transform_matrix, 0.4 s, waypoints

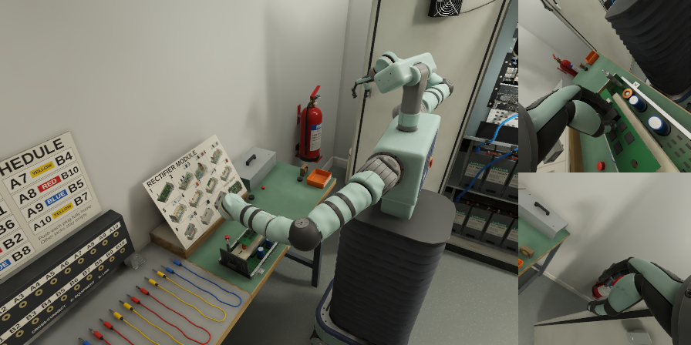R 296 -407 371, 0 0 -100, 98 -18 0, 39, tips 13 14 105, 20 64 106, 5 65 105. L 409 383 109, 0 0 -100, -2 100 0, 13, tips 13 -28 104, 20 -54 106, 6 -54 105. Base. Camera -122 1123 995, 46 -68 -57, -85 -53 -4
right matrix: 0.179 0.984 0.001 0.296 0.984 -0.179 -0.001 -0.407 -0.001 0.001 -1.000 0.371; gripper: 0.039; thumb: 0.013 0.014 0.105; index: 0.020 0.064 0.106; middle: 0.005 0.065 0.105
left matrix: -1.000 -0.016 -0.002 0.409 -0.016 1.000 -0.002 0.383 0.002 -0.002 -1.000 0.109; gripper: 0.013; thumb: 0.013 -0.028 0.104; index: 0.020 -0.054 0.106; middle: 0.006 -0.054 0.105
base: 0.000 0.000 0.000

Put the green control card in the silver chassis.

right matrix: 0.179 0.984 0.001 0.297 0.984 -0.179 -0.001 -0.406 -0.001 0.001 -1.000 0.371; thumb: 0.013 0.013 0.105; middle: 0.005 0.064 0.105
left matrix: -1.000 0.010 -0.013 0.410 0.010 0.999 -0.031 0.386 0.013 -0.031 -0.999 0.105; gripper: 0.001; thumb: 0.015 -0.040 0.101; index: 0.019 -0.048 0.104; middle: 0.005 -0.049 0.103
